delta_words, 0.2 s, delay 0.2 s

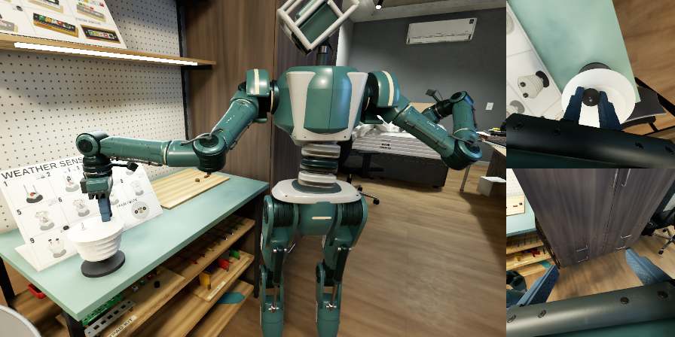R 700 162 1170, -52 53 67, 68 -22 70, 110. L -413 356 655, 0 100 0, 38 0 -93, 24. Base. Camera 504, 0 31 95, 100 -1 0

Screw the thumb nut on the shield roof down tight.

R right 0 L left 1 down 1 open 11
